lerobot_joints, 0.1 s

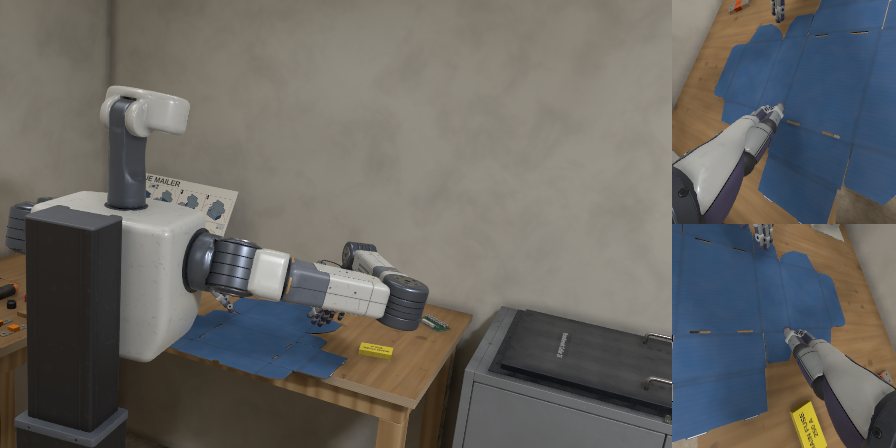R joints 65 65 -70 99 86 -72 -11, 507 -327 902, -27 -18 -94, 69 65 -33, 29, tips 55 104 75, 27 144 97, 4 151 105, -17 145 97, -40 120 89. L joints 77 32 -87 103 72 -73 26, 491 58 897, -25 24 -94, -64 69 34, 30, tips 55 -104 74, 26 -144 96, 5 -153 102, -17 -145 98, -40 -123 85. Torso joints 690. Base. Camera -1101 -705 1630, 94 24 -26, 27 -96 10
{"right_j1.pos": 65.3, "right_j2.pos": 65.1, "right_j3.pos": -70.2, "right_j4.pos": 99.2, "right_j5.pos": 85.8, "right_j6.pos": -71.7, "right_j7.pos": -10.6, "right_grip.pos": 30, "right_thumb_x.pos": 55.4, "right_thumb_y.pos": 103.8, "right_thumb_z.pos": 74.8, "right_index_x.pos": 26.9, "right_index_y.pos": 143.6, "right_index_z.pos": 96.7, "right_middle_x.pos": 4.2, "right_middle_y.pos": 151.3, "right_middle_z.pos": 105.0, "right_ring_x.pos": -17.4, "right_ring_y.pos": 145.1, "right_ring_z.pos": 97.4, "right_little_x.pos": -39.7, "right_little_y.pos": 120.3, "right_little_z.pos": 88.6, "left_j1.pos": 77.2, "left_j2.pos": 32.2, "left_j3.pos": -86.7, "left_j4.pos": 103.4, "left_j5.pos": 72.4, "left_j6.pos": -73.3, "left_j7.pos": 25.6, "left_grip.pos": 31, "left_thumb_x.pos": 55.2, "left_thumb_y.pos": -103.9, "left_thumb_z.pos": 74.0, "left_index_x.pos": 26.3, "left_index_y.pos": -143.7, "left_index_z.pos": 96.5, "left_middle_x.pos": 5.5, "left_middle_y.pos": -153.2, "left_middle_z.pos": 102.1, "left_ring_x.pos": -17.4, "left_ring_y.pos": -145.0, "left_ring_z.pos": 97.5, "left_little_x.pos": -39.9, "left_little_y.pos": -123.1, "left_little_z.pos": 84.9, "t1.pos": 689.9, "forward.pos": 0.0, "left.pos": 0.0, "turn_left.pos": 0.0}

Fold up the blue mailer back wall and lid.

{"right_j1.pos": 60.7, "right_j2.pos": 66.7, "right_j3.pos": -66.9, "right_j4.pos": 90.8, "right_j5.pos": 97.8, "right_j6.pos": -64.5, "right_j7.pos": -35.7, "right_grip.pos": 28, "right_thumb_x.pos": 55.4, "right_thumb_y.pos": 103.8, "right_thumb_z.pos": 74.9, "right_index_x.pos": 26.9, "right_index_y.pos": 143.8, "right_index_z.pos": 96.2, "right_middle_x.pos": 4.2, "right_middle_y.pos": 150.7, "right_middle_z.pos": 104.6, "right_ring_x.pos": -17.8, "right_ring_y.pos": 145.3, "right_ring_z.pos": 97.4, "right_little_x.pos": -39.6, "right_little_y.pos": 121.9, "right_little_z.pos": 86.2, "left_j1.pos": 76.0, "left_j2.pos": 33.8, "left_j3.pos": -88.8, "left_j4.pos": 116.4, "left_j5.pos": 66.0, "left_j6.pos": -72.4, "left_j7.pos": 36.2, "left_grip.pos": 31, "left_thumb_x.pos": 55.2, "left_thumb_y.pos": -104.0, "left_thumb_z.pos": 74.0, "left_index_x.pos": 26.3, "left_index_y.pos": -143.8, "left_index_z.pos": 96.3, "left_middle_x.pos": 4.5, "left_middle_y.pos": -153.1, "left_middle_z.pos": 102.2, "left_ring_x.pos": -17.3, "left_ring_y.pos": -144.5, "left_ring_z.pos": 97.9, "left_little_x.pos": -39.8, "left_little_y.pos": -122.6, "left_little_z.pos": 84.6, "t1.pos": 689.0, "forward.pos": -0.1, "left.pos": 0.1, "turn_left.pos": 0.0}
